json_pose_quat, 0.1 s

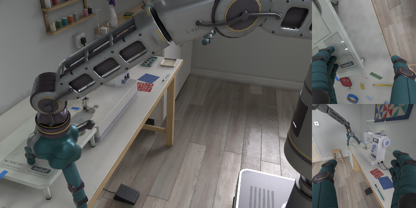R 710 -368 1010, 41 90 -12, 91 -41 2, 202, tips 0 -119 232, 37 116 235, 0 116 235, -37 116 235. L 890 546 822, 21 -10 -97, -88 42 -24, 202, tips 0 119 232, 37 -118 234, 0 -118 234, -37 -118 234. Camera 408 1013 1472, 28 -80 -53, -95 -33 0
{"right": {"position": [0.710, -0.368, 1.010], "rotation": [0.355, -0.625, -0.409, -0.562], "gripper": 0.202, "thumb": [0.000, -0.119, 0.232], "index": [0.037, 0.116, 0.235], "middle": [0.000, 0.116, 0.235], "ring": [-0.037, 0.116, 0.235]}, "left": {"position": [0.890, 0.546, 0.822], "rotation": [0.064, -0.529, 0.840, -0.100], "gripper": 0.202, "thumb": [0.000, 0.119, 0.232], "index": [0.037, -0.118, 0.234], "middle": [0.000, -0.118, 0.234], "ring": [-0.037, -0.118, 0.234]}}

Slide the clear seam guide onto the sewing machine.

{"left": {"position": [0.887, 0.542, 0.819], "rotation": [0.057, -0.536, 0.838, -0.091], "thumb": [0.000, 0.120, 0.232], "index": [0.037, -0.116, 0.235], "middle": [0.000, -0.116, 0.235], "ring": [-0.037, -0.116, 0.235]}}
